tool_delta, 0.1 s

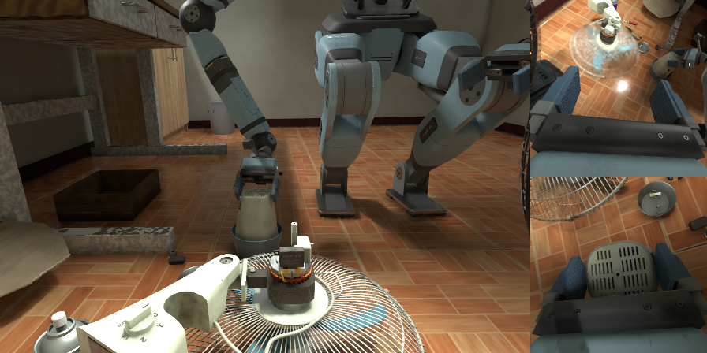R -30 305 807, -13 64 -76, -99 0 17, 88. L 415 17 613, -86 41 -31, -35 -3 94, 94. Camera 471, -1 30 95, 100 2 0

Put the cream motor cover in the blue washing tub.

R498500502500499500490 L500500500500500500500
